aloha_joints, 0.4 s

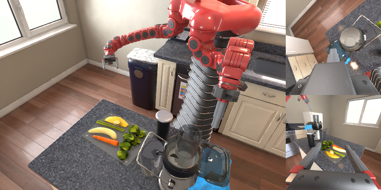R joints 69 26 -30 -3 74 -30 75, 636 -65 270, 10 99 -7, 99 -10 -3, 80. L joints 113 34 -25 13 19 -40 -34, 349 739 454, 33 38 -87, 30 -91 -28, 0. Torso joints 822. Camera 729 1140 983, -20 -75 -63, -97 26 0
[1.974, 0.599, -0.432, 0.225, 0.326, -0.689, -0.586, 0.00, 1.209, 0.448, -0.522, -0.047, 1.292, -0.522, 1.301, 1.00, 0.822]

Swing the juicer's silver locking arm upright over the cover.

[1.939, 0.567, -0.564, 0.268, -0.019, -0.603, -0.089, 0.00, 1.206, 0.451, -0.522, -0.049, 1.300, -0.521, 1.298, 1.00, 0.821]
